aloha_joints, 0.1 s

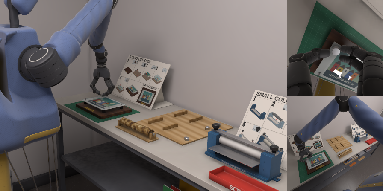R joints 122 -19 -136 84 -34 35 -96, 724 294 59, 0 0 -100, 42 -91 0, 25, tips 0 -24 159, 15 23 160, -15 23 160. Torso joints 694. Camera -677 -1639 766, 64 71 -29, 74 -67 1
[2.129, -0.336, -2.375, 1.472, -0.601, 0.604, -1.683, 0.16, 0.000, -0.024, 0.159, 0.015, 0.023, 0.160, -0.015, 0.023, 0.160, 0.694]

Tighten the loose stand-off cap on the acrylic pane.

[2.132, -0.337, -2.383, 1.475, -0.584, 0.604, -2.044, 0.16, 0.000, -0.024, 0.159, 0.015, 0.023, 0.160, -0.015, 0.023, 0.160, 0.695]
